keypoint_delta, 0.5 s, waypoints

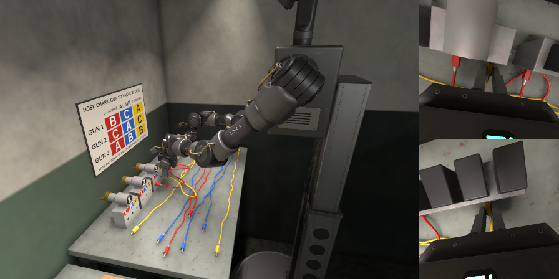R -168 616 1309, -30 95 6, 21 0 98, 15. L -242 616 971, -30 95 6, 21 0 98, 15. Base. Camera 1512, -1 39 92, 100 2 0

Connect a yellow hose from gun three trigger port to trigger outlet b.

R480500504503500514497500485 L481500503497500487504500515 B499500499
